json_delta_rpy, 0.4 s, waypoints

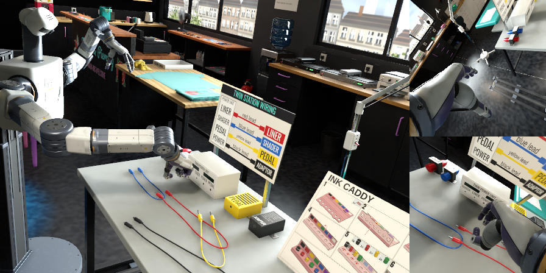R 682 -263 84, -17 18 -97, 73 68 0, 10, tips 17 29 106, 17 65 107, 6 43 74, -10 40 66, -22 39 60. L 300 360 322, 0 0 -100, -100 0 0, 96, tips 15 12 123, 21 -106 124, 4 -106 125, -13 -107 122, -28 -104 102. Base. Camera 805 -1512 726, -2 94 -35, 99 6 11

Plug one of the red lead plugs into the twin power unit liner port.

{"right": {"position": {"x": -9.0, "y": 19.0, "z": -50.4}, "rotation": {"roll": -0.4, "pitch": -0.7, "yaw": -0.5}, "thumb": {"thumb_x": 0.0, "thumb_y": -0.2, "thumb_z": 0.1}, "index": {"index_x": -0.3, "index_y": 0.1, "index_z": 0.0}, "middle": {"middle_x": 0.0, "middle_y": 0.0, "middle_z": 0.1}, "ring": {"ring_x": 0.0, "ring_y": 0.0, "ring_z": 0.1}, "little": {"little_x": 0.2, "little_y": 0.0, "little_z": 0.1}}, "left": {"position": {"x": 0.1, "y": -0.1, "z": 0.0}}}
